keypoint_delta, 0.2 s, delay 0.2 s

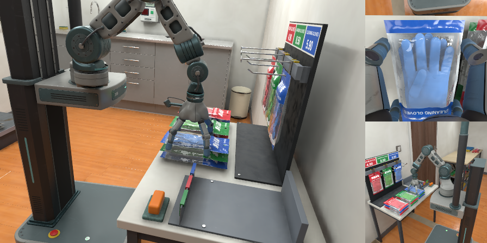R 60 430 852, 0 100 0, 83 0 55, 160, tips 0 -95 154, 93 0 156, 0 93 155, -93 0 155. Base. Camera 489, 3 38 92, 100 -7 0

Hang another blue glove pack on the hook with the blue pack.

R500492500508500505493499495t500506503i490500503m500488504r513500504 B500500500
